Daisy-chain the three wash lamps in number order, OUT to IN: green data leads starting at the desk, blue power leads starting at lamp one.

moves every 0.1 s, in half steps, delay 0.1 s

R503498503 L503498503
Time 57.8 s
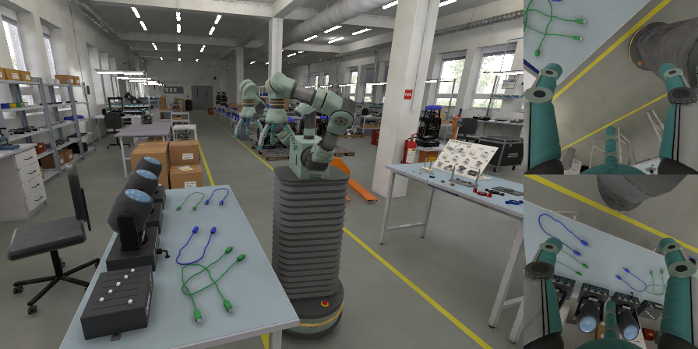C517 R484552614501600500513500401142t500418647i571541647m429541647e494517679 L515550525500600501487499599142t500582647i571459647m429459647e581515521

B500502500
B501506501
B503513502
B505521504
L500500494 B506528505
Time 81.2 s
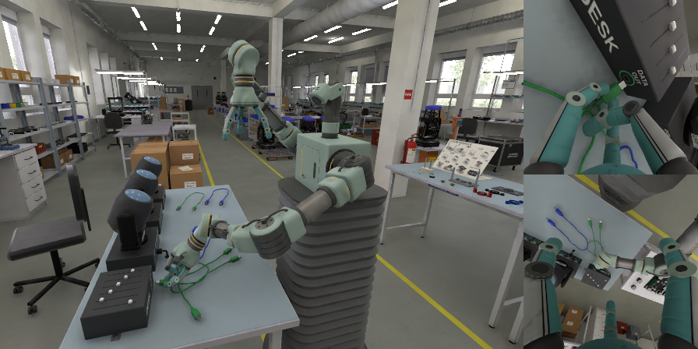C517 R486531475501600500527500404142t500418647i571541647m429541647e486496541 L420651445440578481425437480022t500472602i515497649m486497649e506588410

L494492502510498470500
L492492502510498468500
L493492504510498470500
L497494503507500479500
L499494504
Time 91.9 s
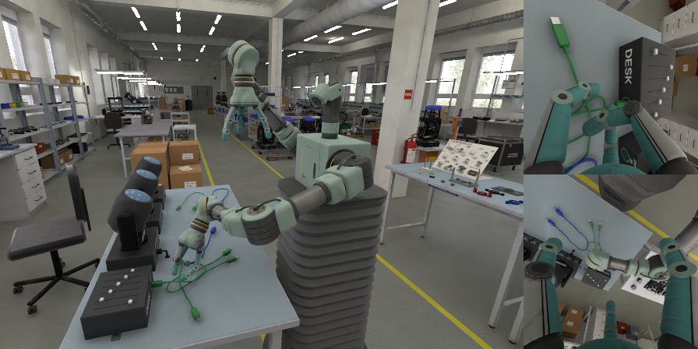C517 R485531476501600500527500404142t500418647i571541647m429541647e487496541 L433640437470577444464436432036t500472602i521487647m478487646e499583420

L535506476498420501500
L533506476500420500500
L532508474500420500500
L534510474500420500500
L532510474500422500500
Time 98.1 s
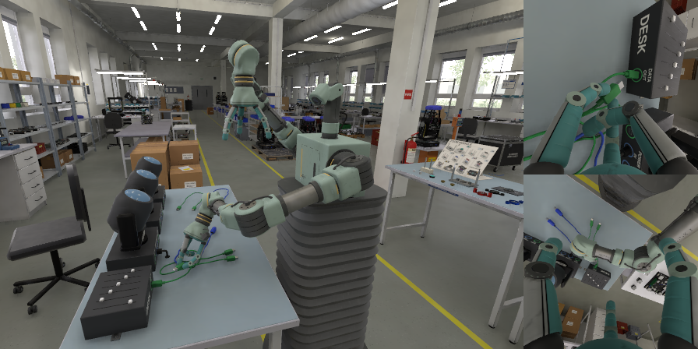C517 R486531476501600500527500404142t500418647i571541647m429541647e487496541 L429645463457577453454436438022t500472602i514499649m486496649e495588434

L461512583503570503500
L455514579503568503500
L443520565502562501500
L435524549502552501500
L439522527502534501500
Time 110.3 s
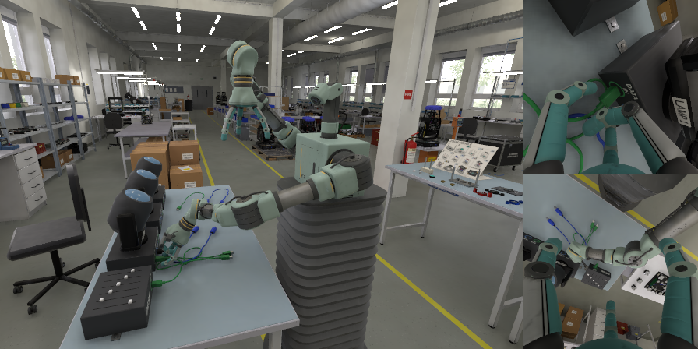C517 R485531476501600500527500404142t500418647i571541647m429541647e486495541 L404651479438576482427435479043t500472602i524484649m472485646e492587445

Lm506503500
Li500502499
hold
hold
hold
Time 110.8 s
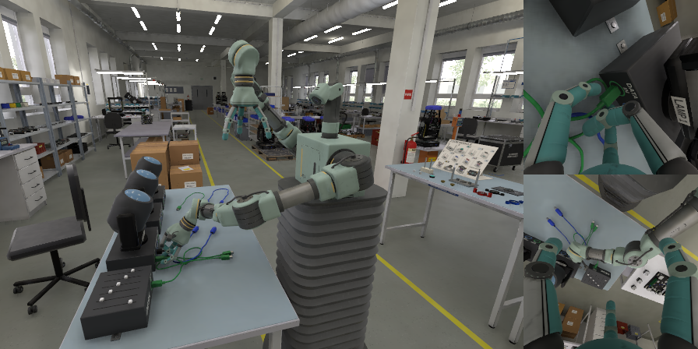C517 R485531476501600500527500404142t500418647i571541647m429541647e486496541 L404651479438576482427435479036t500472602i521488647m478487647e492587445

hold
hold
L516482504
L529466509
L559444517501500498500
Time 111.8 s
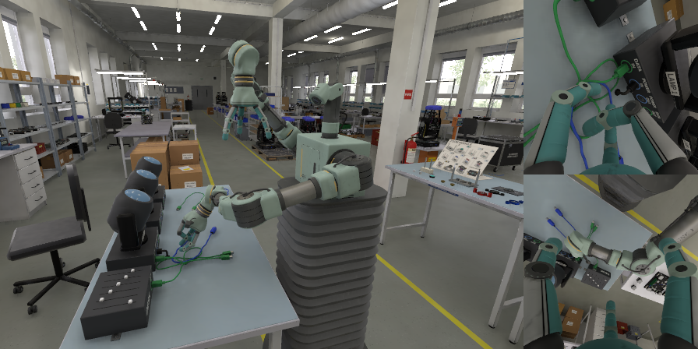C517 R486531476501600500527500404142t500418647i571541647m429541647e486496541 L426640486444581483423441475035t500472602i521488647m478488646e492581435

L641498546506492478500
L641502546508492475500
L642506548508490475500
L639510547508490475500
L633512546506492478500
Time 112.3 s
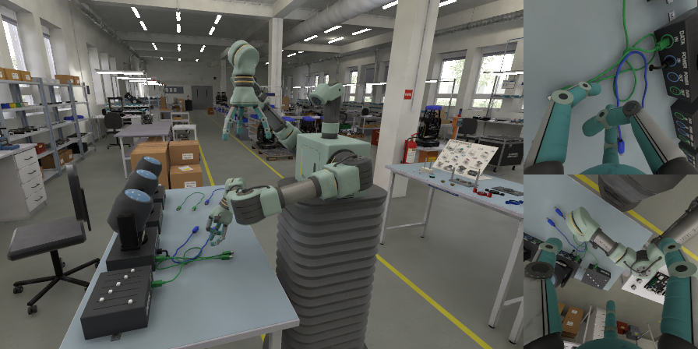C517 R486531476501600500527500404142t500418647i571541647m429541647e487496541 L457641496459590485416457467035t500472602i521488647m478488646e492578436

L621512541507492479500
L596508532506494484500
L570506520
L541502512502498493500
hold
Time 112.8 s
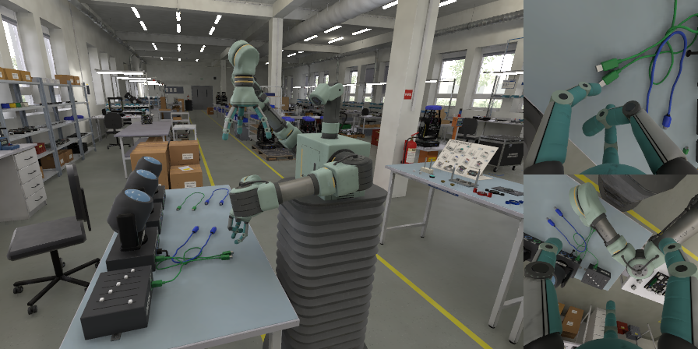C517 R486531476501600500527500404142t500418647i571541647m429541647e487496541 L473643501467594486414465463035t500472602i521488647m478488646e490576440

hold
hold
hold
hold
L500508500
L496522499e509532493
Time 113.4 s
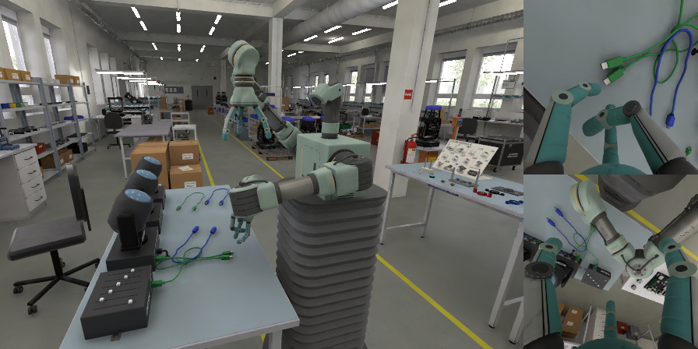C517 R486531476501600500527500404142t500418647i571541647m429541647e487496541 L473644501468594487414466463035t500472602i521488647m478488646e490576441

L491544496e513552496
L486558495500498500500e517562495
L484560494e517560495
L483554492e517552493
L486538494e513538494
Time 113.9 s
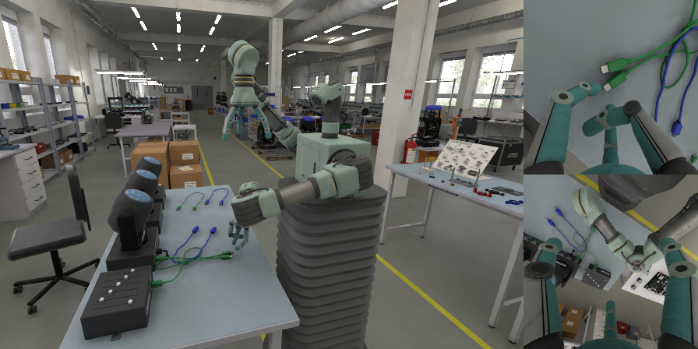C517 R485531476501600500527500404142t500418647i571541647m429541647e486496541 L471653501469594486414466462035t500472602i521488647m478488646e493586440

L490524494e511528495
L495510497
hold
L500500500
hold
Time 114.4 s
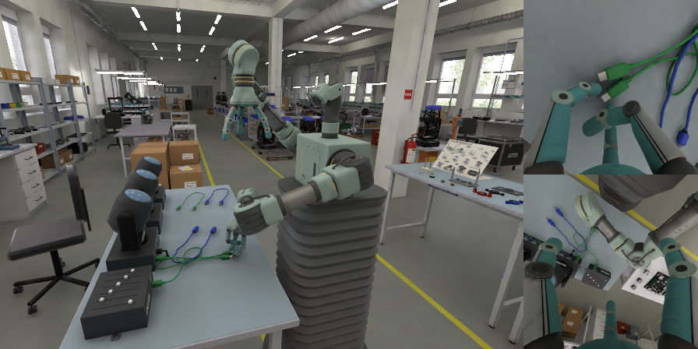C517 R486531476501600500527500404142t500418647i571541647m429541647e486496541 L469657500469594486414466462035t500472602i521488647m478488646e494589439

Li501500499
hold
Li488507501m510505501
Li488507501m512507501
Li487507500m510506501
Li485508497m506504500
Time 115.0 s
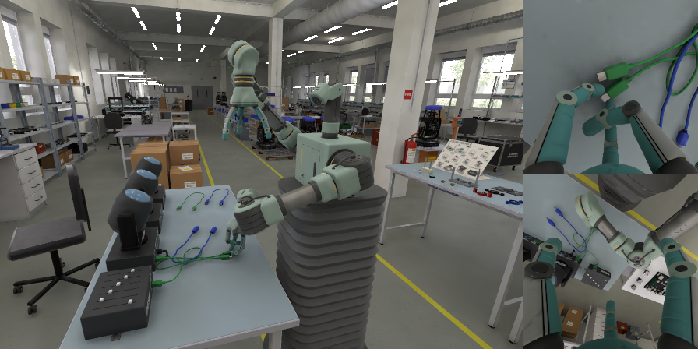C517 R486531476501600500527500404142t500418647i571541647m429541647e486496541 L469657500469594486414466462022t500472602i512493648m487493648e494589439

Li483509494m504502500
hold
Li487504494m507500498
Li490500496m509499497
Li492499497m510500497
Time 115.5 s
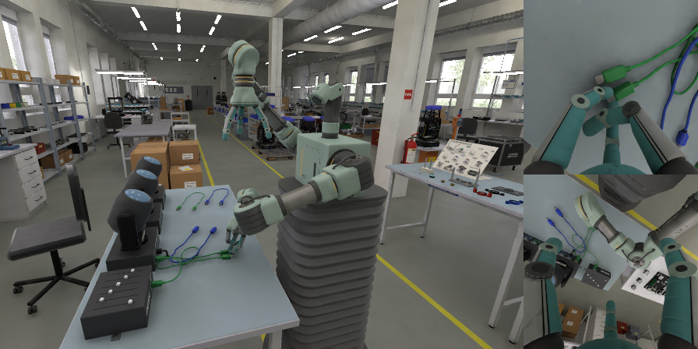C517 R486531476501600500527500404142t500418647i571541647m429541647e486496541 L469657500469594486414466462018t500472602i507500647m484495649e494589439

Li492498497
hold
hold
hold
hold
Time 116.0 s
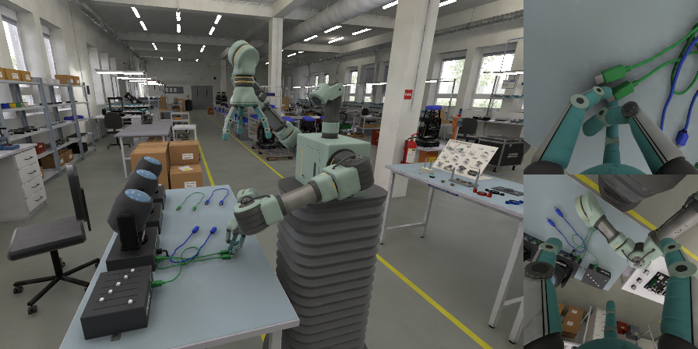C517 R486531476501600500527500404142t500418647i571541647m429541647e486496541 L469657500469594487414466462019t500472602i508498648m485495649e494589439

L502498506500494500500
L499498511500486500500
L494496522500474500500
L490496532500464500500
L485496537500456500500
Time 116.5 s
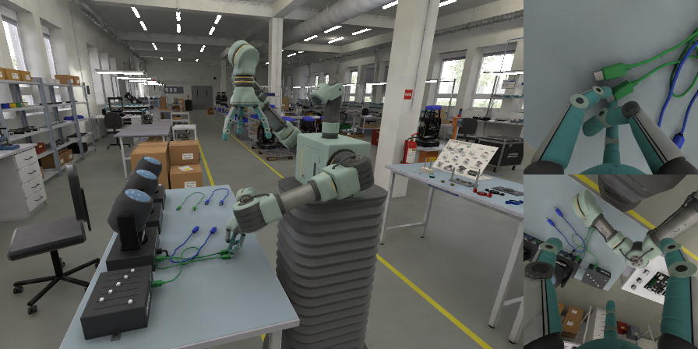C517 R486531476501600500527500404142t500418647i571541647m429541647e486496541 L468657502470594483419466453019t500472602i508498648m485495650e493588444

L484496540498452501500
L481496538498450501500
L481496536500450500500
L480498532500454500500
L481498528500458500500
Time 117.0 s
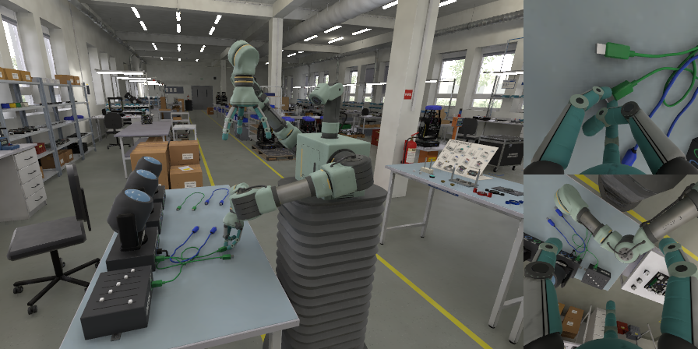C517 R485531476501600500527500404142t500418647i571541647m429541647e486496541 L463657510479594473441466427019t500472602i508497648m485494650e490585458

L485498523500468500500
L490498515500476500500
hold
hold
hold
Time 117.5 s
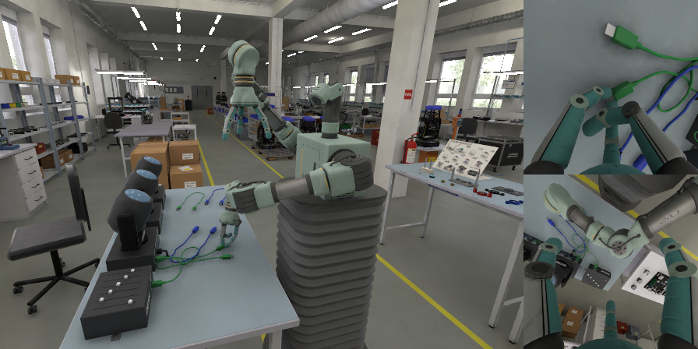C517 R486531476501600500527500404142t500418647i571541647m429541647e486496541 L462657512483594470451466420019t500472602i508497648m485494650e490584464

hold
hold
L502500501
hold
Li511493500m492495501
Lm487492501
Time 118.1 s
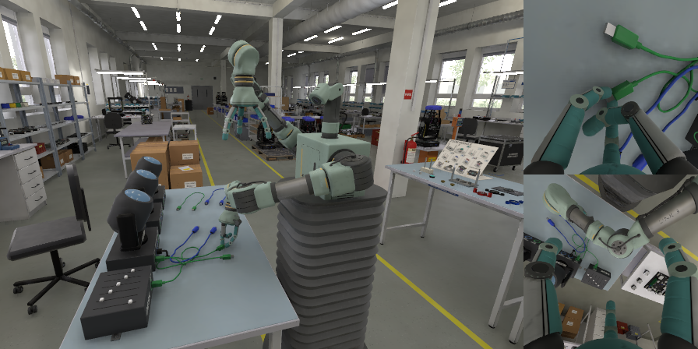C517 R486531476501600500527500404142t500418647i571541647m429541647e486496541 L462657512483594470451466420020t500472602i509497648m485494649e490584465

Li511493499m486492500
Li513493500m485490501
L502498499i506497501m486490502
Li502499501m490491504
Li498501501m500495504
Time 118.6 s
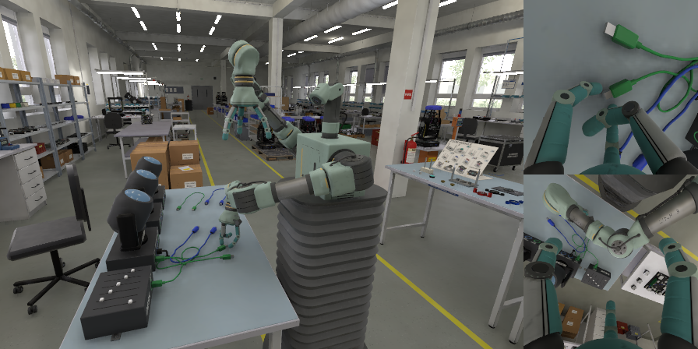C517 R486531476501600500527500404142t500418647i571541647m429541647e486496541 L462657513483594470451466420039t500472602i523488648m474489648e490584465

Lm511500502
Lm514502501
L503504497m514501501
Lm514502499
Lm507500499
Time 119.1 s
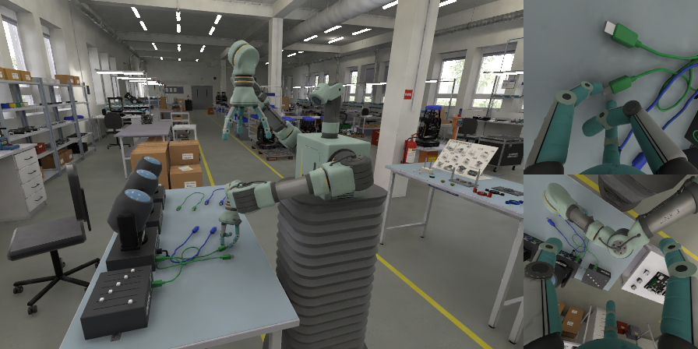C517 R485531476501600500527500404142t500418647i571541647m429541647e486496541 L461657513482594471451466420029t500472602i521489649m486493651e490584465

Lm498498499
Li500501500m487496499
L502496499m485499499
L505480505i502500501m484501498
L510456508i502500502m484499499
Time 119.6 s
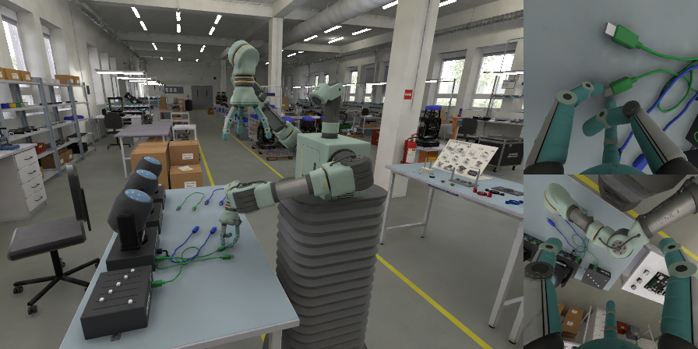C517 R486531476501600500527500404142t500418647i571541647m429541647e486496541 L462657513483594470451466420032t500472602i520491648m480492648e490584465

L522426488499506502500i501499500m497498500
L528410459497510503500i500498498m504496500
L527428453495510504500m507496499
Li500498498m505498499
Lm503499499
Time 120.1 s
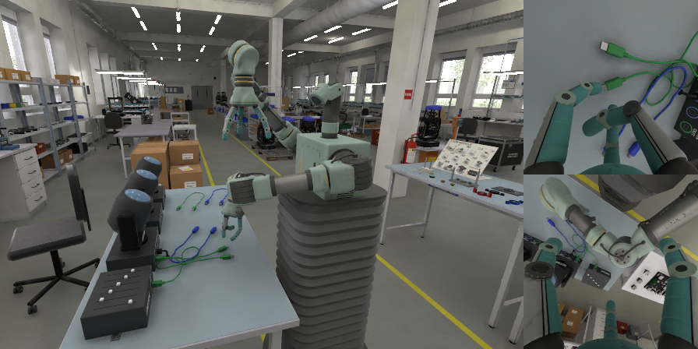C517 R486530476501600500527500404142t500418647i571541647m429541647e486496541 L465644508480593470448464423035t500472602i521489647m477489647e487572458

hold
L500496500500500500500m501499500
hold
L502498499
hold
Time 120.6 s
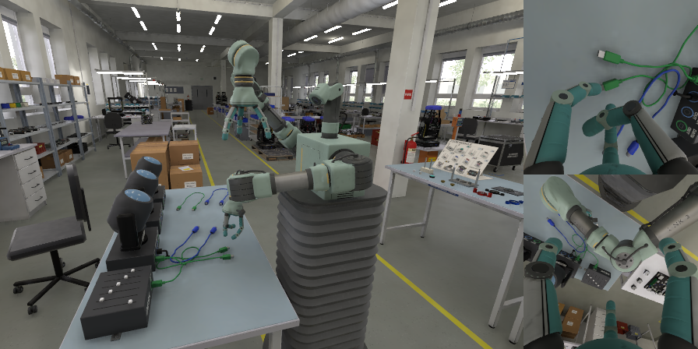C517 R485531476501600500527500404142t500418647i571541647m429541647e486496541 L465643507480593469448463423035t500472602i521488647m479488647e487572458

L504498499
hold
L510486468499506502500
L519470424495514504500
L527460380493522506500
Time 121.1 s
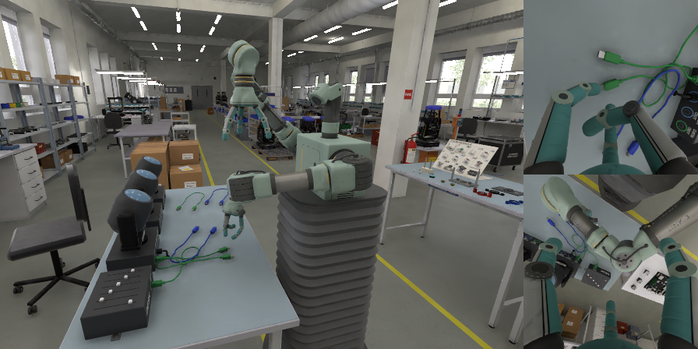C517 R485531476501600500527500404142t500418647i571541647m429541647e486496541 L466643505479593469447463424035t500472602i521488647m479487647e487570454

L533460356491526507500e520466355
L536464345489528507500e534478343
L535466341490528509500e548484342
L535468341490526509500e562492342
L534468343490526509500e579496335
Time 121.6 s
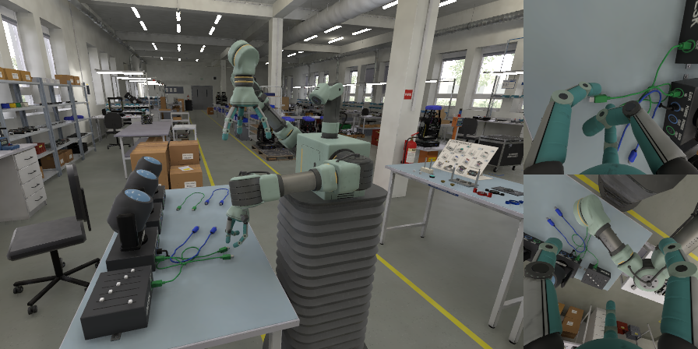C517 R486531476501600500527500404142t500418647i571541647m429541647e486496541 L472636476468590469436456437035t500472602i521488647m479487647e494564424

L534468343490526509500e598504336
L534468343491526511500e620512334
L534470343491526511500e644520336
L534470343491528511500
L534470343492528510500
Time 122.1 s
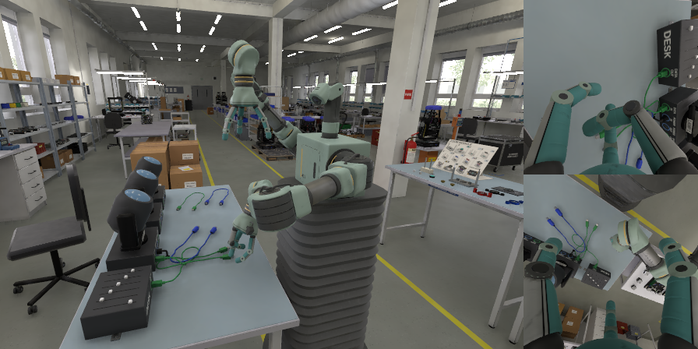C517 R486531475501600500527500404142t500418647i571541647m429541647e486496541 L478629441455585472429447454035t500472602i521488647m479487647e518566391

L535468341492528510500
L535468341493526512500
L533468342491526513500
L533468348493526512500
L530470359493526512500
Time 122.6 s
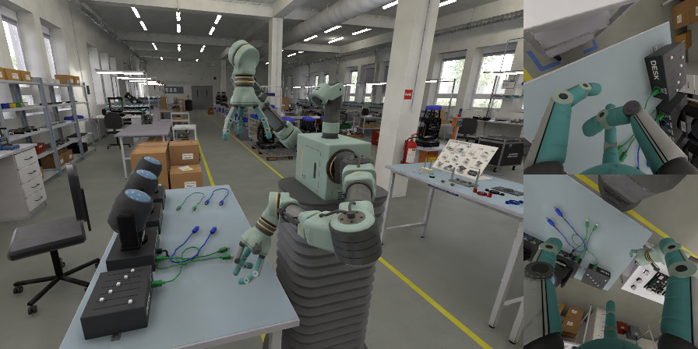C517 R486531475501600500527500404142t500418647i571541647m429541647e486496542 L483624412445581477426441468035t500472602i521488647m479487647e561566370

L524474385494522510500
L518480416496518507500
L511486451
L506492478
hold
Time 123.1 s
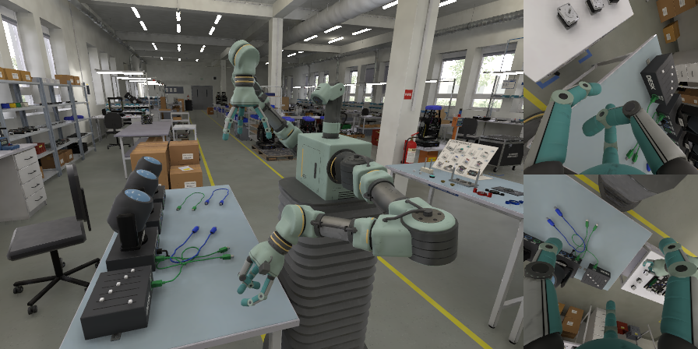C517 R486531475501600500527500404142t500418647i571541647m429541647e486496542 L487620392438577482426436479035t500472602i521488647m479487647e583563368

hold
hold
hold
hold
hold
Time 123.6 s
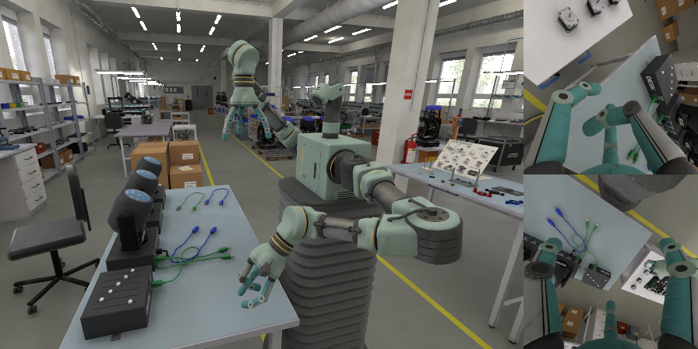C517 R486531475501600500527500404142t500418647i571541647m429541647e486496542 L487620392438577483426436479035t500472602i521488647m479487647e584563368

L500498506
hold
hold
hold
hold
Rt500506500i496497500m504497500
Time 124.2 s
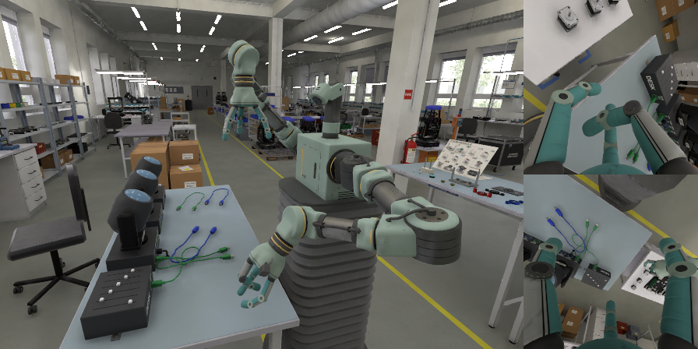C517 R486531475501600500527500404142t500418647i571541647m429541647e486496542 L487620392438577483426436479035t500472602i521488647m479487647e583563368

Rt500514504i485491504m515491504
Rt500541507i473484506m527484506
Rt500540505i473484504m527484504
Rt500544499i473484501m527484501
Rt500545488i477487498m523487498
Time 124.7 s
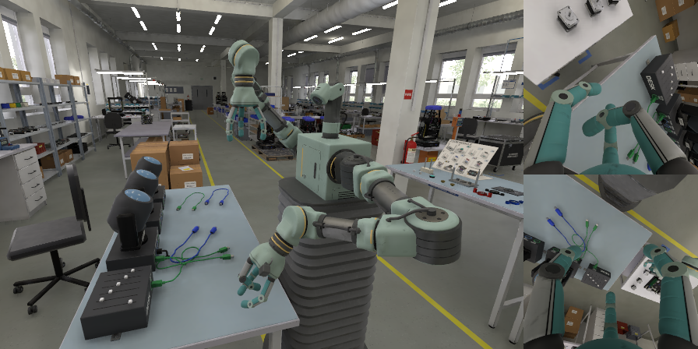C517 R486531475501600500527500404081t500457653i545525652m455525652e486496542 L487620392438577483426436479035t500472602i521488647m479487647e583563368

Rt500543481i482490496m518490496
Rt500540472i487493495m513493495
Rt500533465
Rt500525470
hold
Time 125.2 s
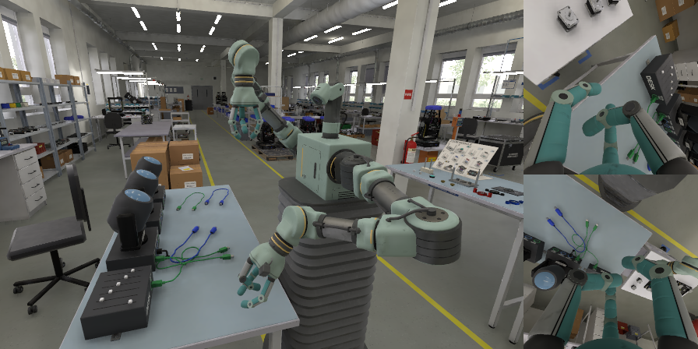C517 R486531475501600500527500404031t500519618i522513647m478513647e486496542 L487620392438577483426436479035t500472602i521488647m479487647e583563368

Rt500505489
hold
Rt500500496
Rt500500497
hold
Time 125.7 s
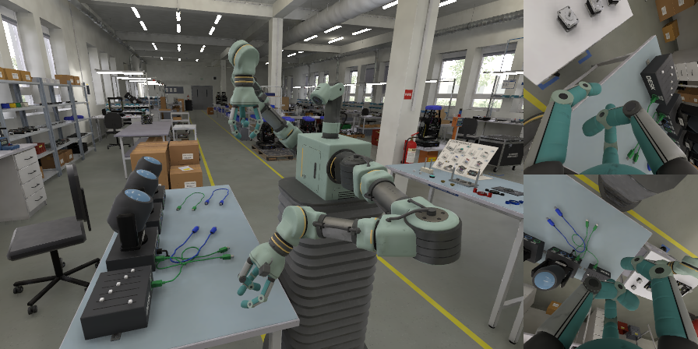C517 R486531475501600500527500404037t500528601i522513646m478513646e486496542 L487620392438577483426436479035t500472602i521488647m479487647e583563368

R504496507
hold
Rt500500501
hold
hold
Rt500500501
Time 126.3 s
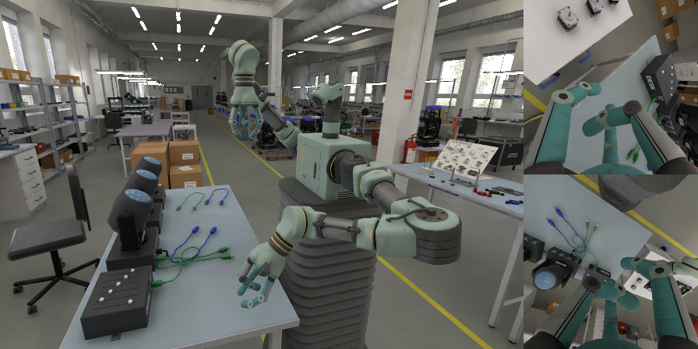C517 R486530476501600500527500404037t500529601i522513646m478513646e486496542 L487620392438577483426436479035t500472602i521488647m479487647e583563368

Rt500500501
R504500505499496498500
R504502505499492496500
R504504507498488494500
R504504507498486494500
R505506509498482492500e497502503
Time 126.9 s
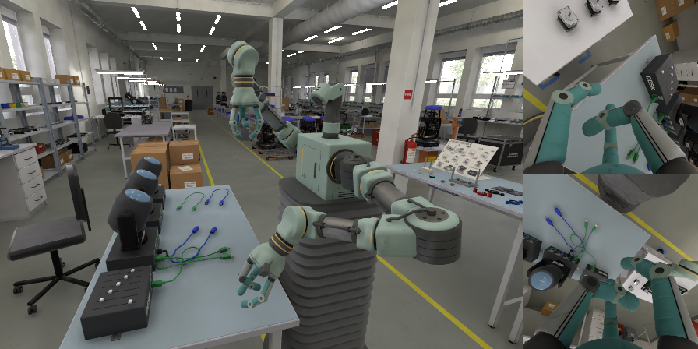C517 R486531476503600500532499405037t500529602i522513646m478513646e485496543 L487620392438577483426436479035t500472602i521488647m479487647e583563368

R505508509497478490500e495502505
R505510511497474488500e494504508
R505512511496470487500e490508509
R508512512495468483500e488510509
R508514512493464481500e487510512
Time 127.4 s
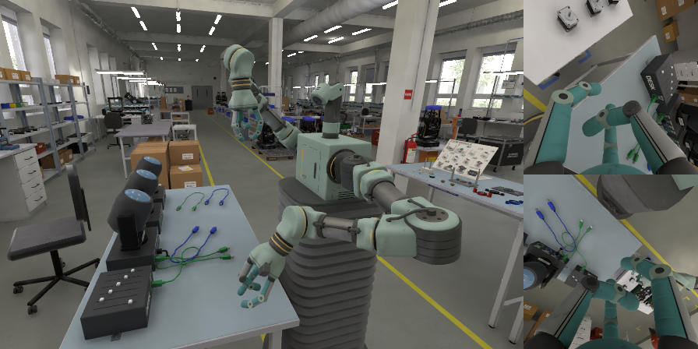C517 R487534478513599499550492414037t500528602i522513646m478513646e484497545 L487620392438577483426436479035t500472602i521488647m479487647e583563368

R510514514490462480500e485512514
R510516514488458478500e484514517
R512516513485456477500e482516517
R512514513480454474500e482516519
R514514513476452473500e481518522
